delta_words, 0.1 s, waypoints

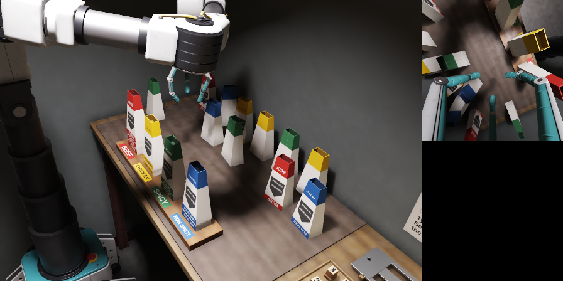R -57 571 1058, -2 100 -1, -91 -2 40, 68, tips 0 -41 200, 35 20 200, -35 20 200. Base. Camera 1616, 2 58 82, 100 -3 0

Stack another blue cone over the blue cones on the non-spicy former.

R right 58 down 26 away 64 tipaway 1 ccw 2 tipright 1 close 1t500501500i500500500m500500500 B500500500
